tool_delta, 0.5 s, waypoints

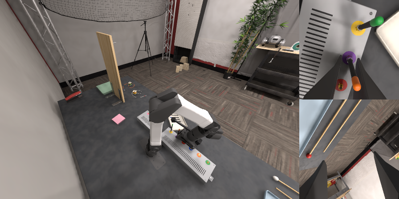R 600 479 -34, 59 67 45, -15 -46 87, 75. L 177 590 355, -23 95 22, 67 -1 74, 24. Camera 656, 0 64 77, 100 0 0

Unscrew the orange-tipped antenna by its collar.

R500500500500500500500 L500497503467499600500
